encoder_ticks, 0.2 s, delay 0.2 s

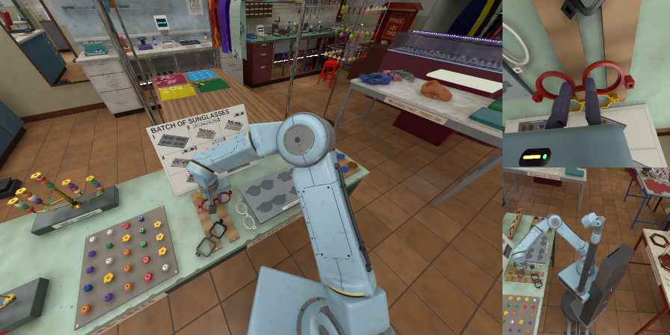R joints -28 44 46 100 -55 62 29, 334 446 44, 0 0 -100, -70 72 0, 22. Torso joints 450. Base. Head 15 46. Camera 17 206 613, 67 18 -72, 26 -97 0
1724,2553,2568,3182,1419,2751,2382,22,450,0,0,2048,2216,2571

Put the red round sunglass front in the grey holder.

1883,2534,2582,3246,1413,2710,2291,0,450,0,0,2048,2215,2571
